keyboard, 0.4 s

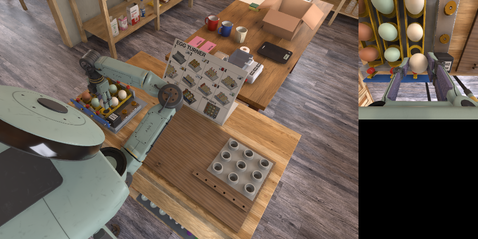R -327 872 754, 0 100 -1, 82 -1 -57, 40. Base. Camera 985, 3 80 60, 100 -4 0

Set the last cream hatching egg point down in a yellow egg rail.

> a4 f21 w2 x3
